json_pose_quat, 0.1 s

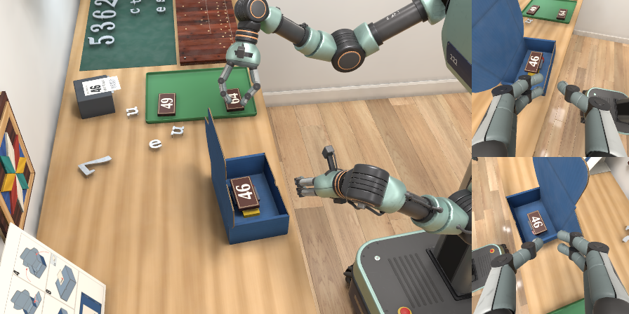R 681 -163 1068, 30 55 -78, 93 -36 10, 22, tips 0 -20 146, 12 19 147, -12 19 147. L 572 140 1034, 18 -72 -67, -98 -18 -8, 22, tips 0 20 145, 12 -19 147, -12 -19 146. Base. Camera 934 955 1957, -16 -70 -69, -98 22 0
{"right": {"position": [0.681, -0.163, 1.068], "rotation": [0.149, -0.770, -0.544, -0.298], "gripper": 0.022, "thumb": [0.000, -0.020, 0.146], "index": [0.012, 0.019, 0.147], "middle": [-0.012, 0.019, 0.147]}, "left": {"position": [0.572, 0.140, 1.034], "rotation": [0.235, 0.689, -0.598, 0.335], "gripper": 0.022, "thumb": [0.000, 0.020, 0.145], "index": [0.012, -0.019, 0.147], "middle": [-0.012, -0.019, 0.146]}, "base": [0.000, 0.000, 0.000]}

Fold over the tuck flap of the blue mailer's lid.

{"right": {"position": [0.729, -0.145, 1.102], "rotation": [0.164, -0.720, -0.564, -0.369]}, "left": {"position": [0.628, 0.160, 1.038], "rotation": [0.183, 0.696, -0.601, 0.348], "index": [0.012, -0.020, 0.147], "middle": [-0.012, -0.019, 0.147]}}
